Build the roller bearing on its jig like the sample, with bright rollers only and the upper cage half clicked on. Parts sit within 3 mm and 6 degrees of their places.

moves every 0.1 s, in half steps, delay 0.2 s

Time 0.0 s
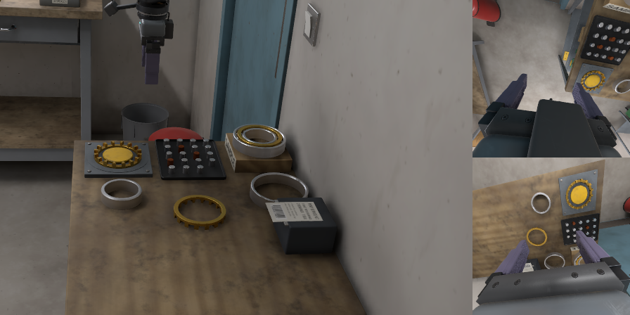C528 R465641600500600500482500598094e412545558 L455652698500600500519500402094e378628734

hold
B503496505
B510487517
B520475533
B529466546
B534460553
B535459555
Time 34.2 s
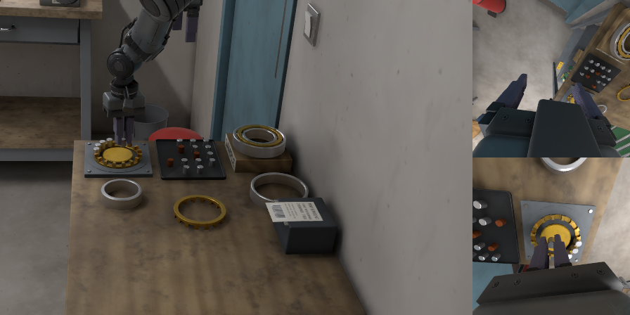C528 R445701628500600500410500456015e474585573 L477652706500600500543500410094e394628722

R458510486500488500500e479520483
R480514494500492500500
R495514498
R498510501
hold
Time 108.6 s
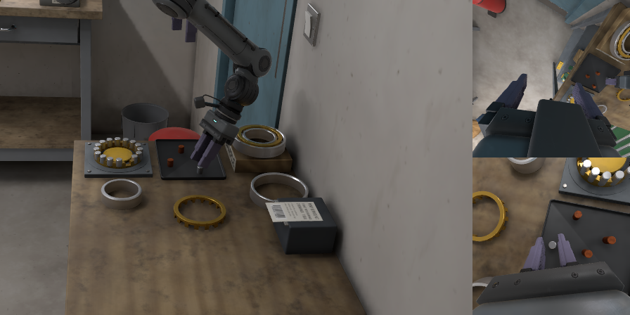C528 R497709624458587473445500584028e477599622 L477652706500600500543500410094e394628722

R504504503502498499500e493504510
Re498500501
hold
hold
hold
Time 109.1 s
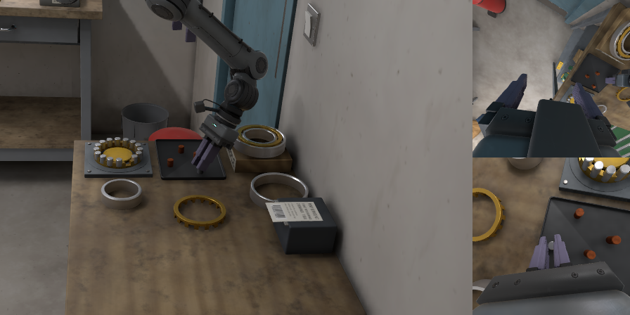C528 R497712624458587473445500584015e472603629 L477652706500600500543500410094e394628722

hold
hold
R499482498
R497462499
R489452496e542450405
R466456498e529456407
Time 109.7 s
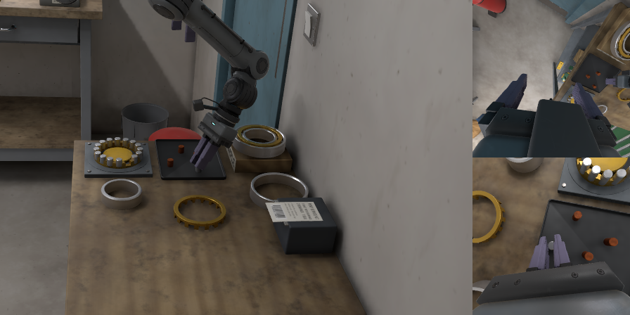C528 R496709625458587473445500584015e474601626 L477652707500600500543500410094e394628722

R450460497e520460416
R431474495e513462428
R413488492e509464443
R401496491e502476453
R401498491e494494454
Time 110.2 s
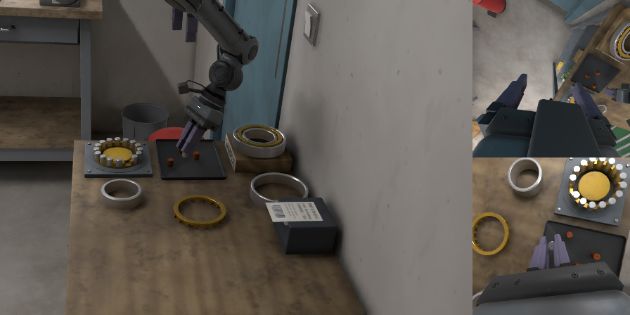C528 R484700623459587473445500584015e482589602 L478652706500600500543500410094e394628722

R404500492e489504457
R408500492e488506466
R420502493
R435506493
R461512496
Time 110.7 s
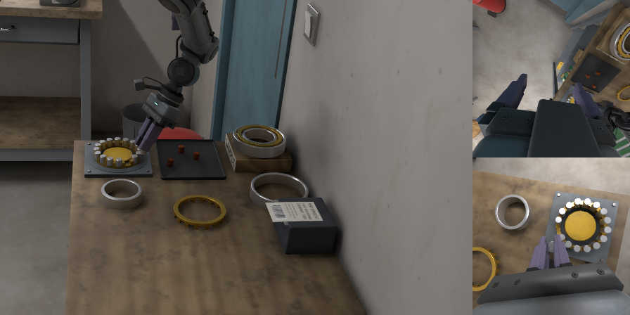C528 R456699621458587473445500584015e480587589 L477652706500600500543500410094e394628722

R482514500
R496512500
R499510498
hold
hold
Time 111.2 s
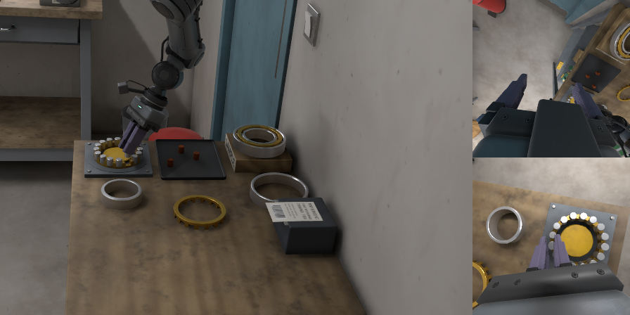C528 R450702620458587473445500584015e478590588 L477652707500600500543500410094e394628722

hold
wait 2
R501508502
R501516502
R501520502
R500520500
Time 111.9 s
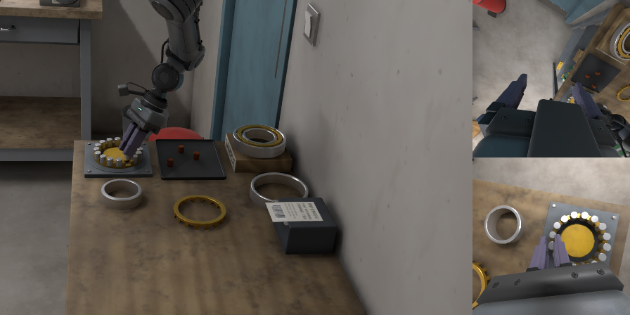C528 R450704620458587473445500584015e478590589 L477652706500600500543500410094e394628722

R502514499
R500510500
hold
hold
hold
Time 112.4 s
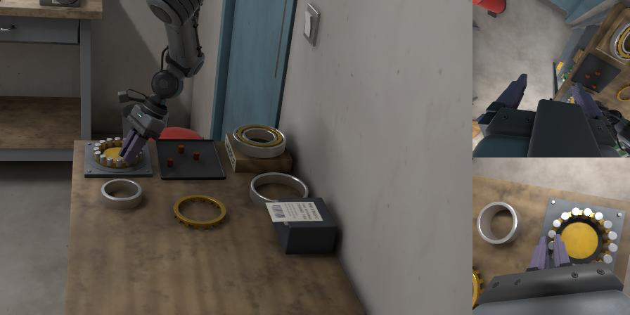C528 R450708620458586473445500584015e477593591 L477652706500600500543500410094e394628722

R500500500500500500513
hold
hold
hold
hold
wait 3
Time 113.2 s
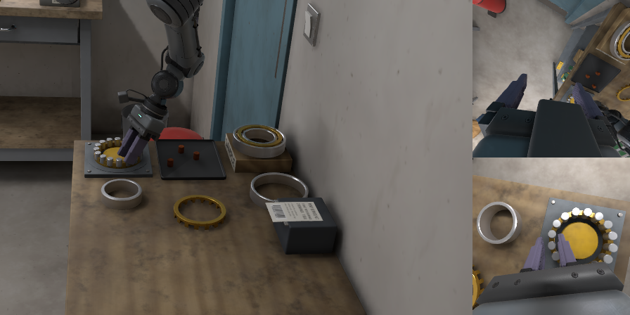C528 R450708620458587473445500584028e477593591 L477652706500600500543500410094e394628722

R500480500500500500516
R502464495501500497500
R505472469506500489500
R506490442513500481500
R505500429518500476500
R506504429519500474500e460458400
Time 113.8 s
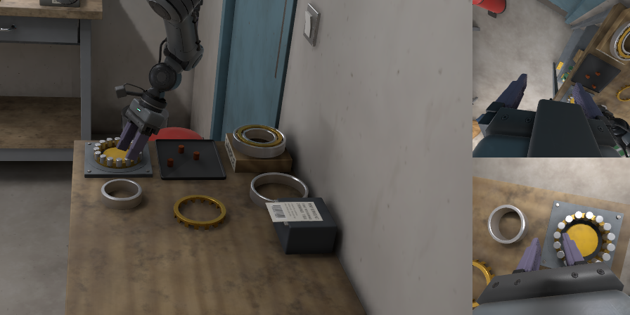C528 R451703616463590476445500583044e477589584 L478652707500600500543500410094e394628722

R505508431517500474500
R505510431517500474500
R505510431517500474500
R507510435517502474500
R506514455515500480500
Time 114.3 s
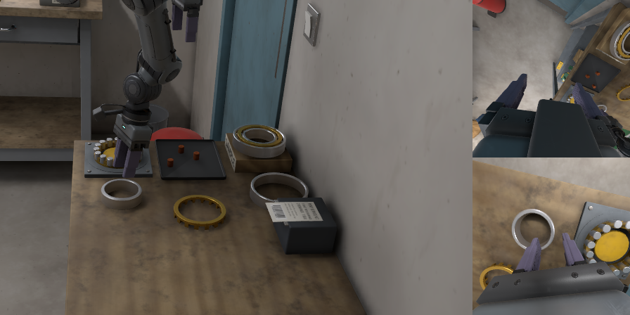C528 R452705597486599491445500583044e466578558 L477652707500600500543500410094e394628722

R502516475509500487500
R501514493506500493500
R501510497
hold
hold
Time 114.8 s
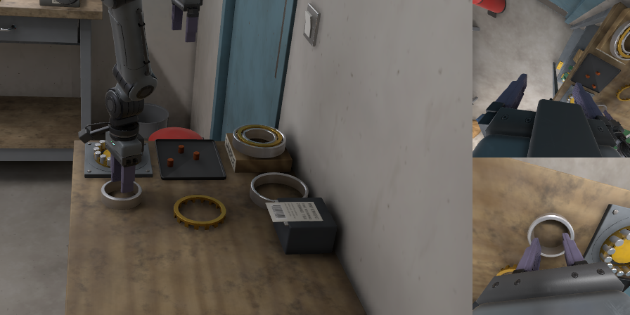C528 R453708588500600500445500584044e456573547 L477652707500600500543500410094e394628722

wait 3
R500518500499500498520
R498534501
R496526502
hold
hold
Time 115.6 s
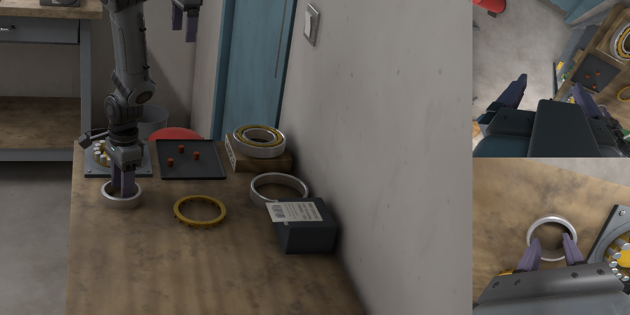C528 R453712588500600500445500584047e457577549 L477652706500600500543500410094e394628722

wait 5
R499500498
hold
hold
R499484498501494502500
R499464503501486502500
R498442523500484500500
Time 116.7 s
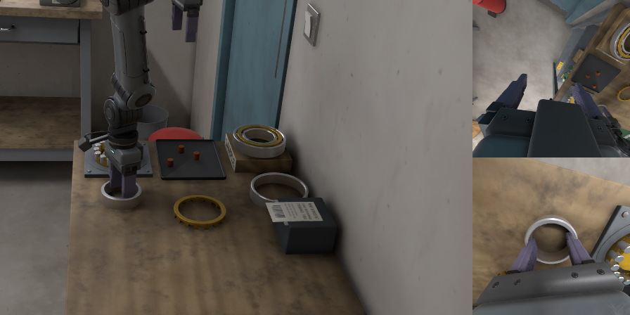C528 R453713588500600500444500583058e457576549 L477652707500600500543500410094e394628722

R493432545499484498500
R488448569500484500500e516492510
R484470585500484500500e536516534
R485486595500484500500e546534551
R480494595500486500500e547544562
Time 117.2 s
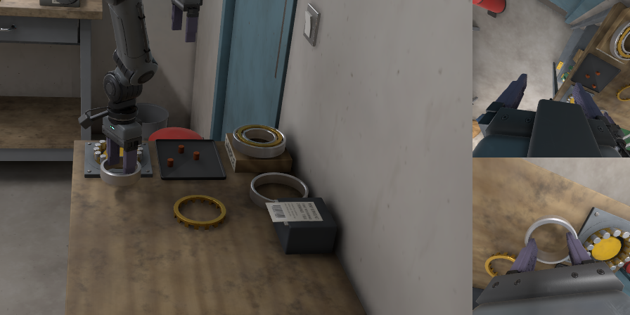C528 R451700596500600500434500575058e457572547 L477652706500600500543500410094e394628722

R480498595500486500500e548544570
R481498591501484502500e544542576
R485500582501484502500
R487502568500484500500
R491506542500488500500
